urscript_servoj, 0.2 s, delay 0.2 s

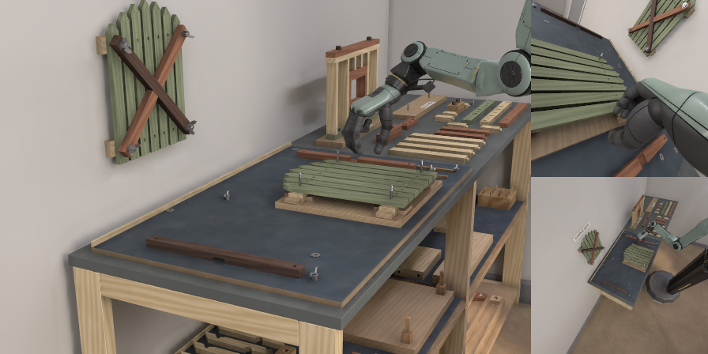R joints 33 9 86 41 -83 -74, 547 -129 90, 6 7 -100, 75 66 9, 37, tips 19 28 149, 31 83 150, 8 84 150, -13 48 80. Torso joints 836. Base. Camera -33 1626 580, 43 -86 -29, -90 -44 -2
servoj([0.5718, 0.1558, 1.5015, 0.7115, -1.4569, -1.2987])
rq_move(173)
set_thumb([0.019, 0.028, 0.149])
set_index([0.031, 0.083, 0.150])
set_middle([0.008, 0.084, 0.150])
set_ring([-0.013, 0.048, 0.080])
set_torso([0.836])
set_base([0.000, 0.000, 0.0000])

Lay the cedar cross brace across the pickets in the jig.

servoj([0.5273, 0.0419, 1.6392, 0.5321, -1.1807, -0.8678])
rq_move(174)
set_middle([0.008, 0.084, 0.149])
set_ring([-0.013, 0.048, 0.079])
